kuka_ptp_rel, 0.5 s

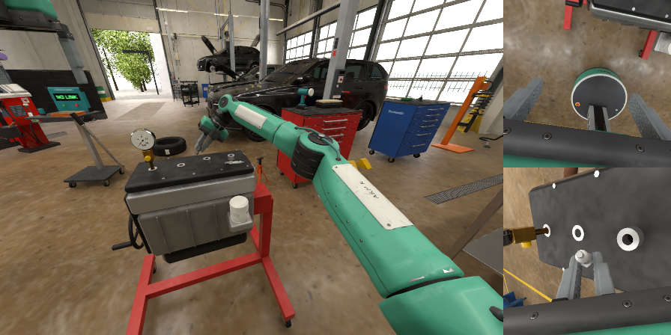R joints 103 10 -89 35 126 -76 21, 829 -34 82, 15 63 -76, 12 -77 -62, 16. L joints 148 16 -135 50 145 -111 21, 614 236 336, 0 0 -100, 0 -100 0, 110. Torso joints 446. Camera 142 -29 335, 84 -28 -47, -32 -95 0

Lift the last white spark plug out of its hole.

R: PTP_REL {A1 0.44, A2 2.93, A3 -4.31, A4 9.51, A5 7.37, A6 7.84, A7 61.41}
R: GRIP(0.0)
L: PTP_REL {A1 0.02, A2 0.10, A3 -0.01, A4 0.33, A5 0.00, A6 0.22, A7 0.11}
SET_torso({t1 1.4})
